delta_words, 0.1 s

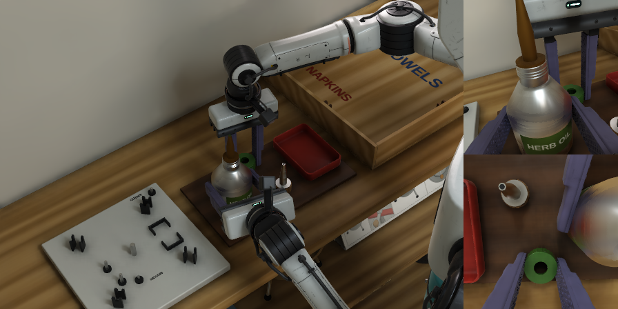R -8 1170 1099, 0 100 0, -92 0 -40, 42. L -35 1136 1011, -34 37 86, 93 0 37, 79. Base. Camera 2013, -2 72 69, 100 3 0

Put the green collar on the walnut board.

R right 0 tipaway 0 open 11 L right 0 close 10 B500500500
